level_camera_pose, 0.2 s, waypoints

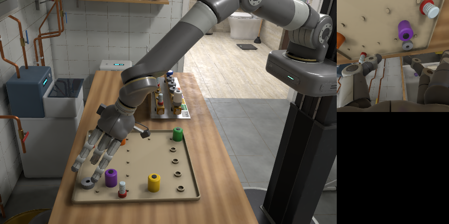R -175 577 798, -42 90 7, -19 -1 -98, 60, tips 0 -42 176, 30 124 157, 0 40 178, -30 125 157. Base. Camera 677, 3 47 88, 100 -6 0
R456644450458590507481499402060t500500500i500500500m500500500r500500500 B500500500

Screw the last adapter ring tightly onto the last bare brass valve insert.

R451650441457590507481498402060
